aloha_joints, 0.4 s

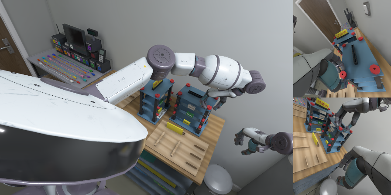R joints 119 59 -111 101 99 -40 -10, 732 -245 195, 0 0 -100, 67 74 1, 31, tips 22 32 153, 33 84 154, 9 83 154. L joints 121 1 -114 55 105 -115 166, 791 -6 270, 0 1 -100, 47 -88 -1, 35, tips 22 -30 153, 33 -85 154, 9 -85 154. Torso joints 513. Base. Camera 68 -180 890, 54 51 -67, 72 -69 5
[2.105, 0.019, -1.982, 0.961, 1.837, -2.009, 2.902, 0.29, 0.022, -0.030, 0.153, 0.033, -0.085, 0.154, 0.009, -0.085, 0.154, 2.073, 1.021, -1.936, 1.766, 1.728, -0.704, -0.166, 0.26, 0.022, 0.032, 0.153, 0.033, 0.084, 0.154, 0.009, 0.083, 0.154, 0.513, 0.000, 0.000, 0.000]

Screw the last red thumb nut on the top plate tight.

[2.108, 0.011, -1.991, 0.941, 1.856, -2.015, 2.915, 0.29, 0.021, -0.030, 0.153, 0.033, -0.084, 0.154, 0.009, -0.085, 0.154, 2.074, 1.023, -1.935, 1.765, 1.730, -0.704, -0.169, 0.26, 0.022, 0.032, 0.153, 0.033, 0.083, 0.154, 0.009, 0.083, 0.154, 0.513, 0.000, 0.000, 0.000]
